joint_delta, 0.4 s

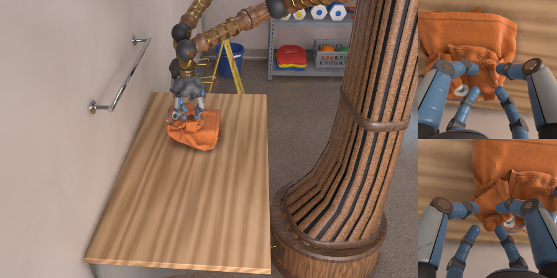R joints 34 76 -112 88 77 -66 17, 690 -134 152, 0 5 -100, 75 66 3, 50, tips 0 -35 179, 35 0 179, 0 35 179, -34 0 179. L joints -64 67 102 86 -65 -79 -78, 672 17 152, -1 -5 -100, -64 77 -4, 50, tips 0 35 179, 34 0 179, 0 -35 179, -35 0 179. Torso joints 546. Base. Camera 675 1546 1080, -4 -82 -57, -100 7 -3

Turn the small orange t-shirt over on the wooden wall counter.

R495500493496501509502501t500500500i500500500m500500500r500500500 L500497503497504504501501t500500500i500500500m500500500r500500501 B500500500
